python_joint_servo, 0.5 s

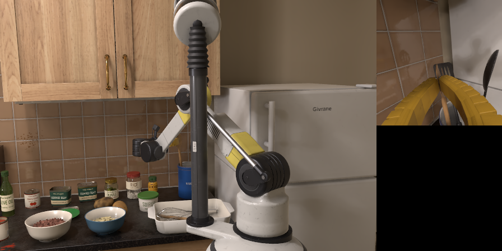R joints -74 56 131 -87 74 -96, 480 641 283, 100 -1 -5, 0 -100 8, 0. Torso joints 230. Camera -989 -427 625, 82 55 -15, 56 -83 -2
arm.servo_j([-1.283, 0.983, 2.292, -1.515, 1.292, -1.669])
arm.gripper.move(0.000)
torso.move(0.230)

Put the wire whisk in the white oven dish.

arm.servo_j([-1.296, 0.969, 2.347, -1.544, 1.268, -1.679])
